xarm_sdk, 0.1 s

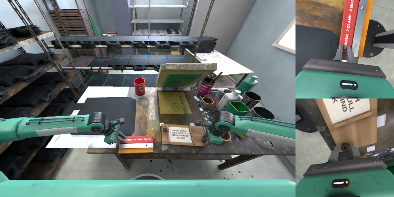R 373 -347 29, -1 0 -100, 98 -20 -1, 40. L 381 148 36, 1 -42 -91, -100 -1 0, 14. Base. Head 0 45. Camera 133 -1 625, 71 0 -71, 0 -100 0
right.set_servo_cartesian([372.7, -347.4, 28.5, -179.6, 0.0, 78.5])
right.set_gripper_position(310)
left.set_servo_cartesian([381.1, 147.5, 35.7, -179.8, -24.5, -89.5])
left.set_gripper_position(112)
base.move(0.0, 0.0, 0.0)
head.move(-0.1, 44.9)

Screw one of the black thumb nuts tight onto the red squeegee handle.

right.set_servo_cartesian([373.6, -347.7, 28.7, -179.5, 0.0, 78.5])
right.set_gripper_position(1)
left.set_servo_cartesian([380.7, 147.0, 25.5, -180.0, -24.3, -89.3])
left.set_gripper_position(107)
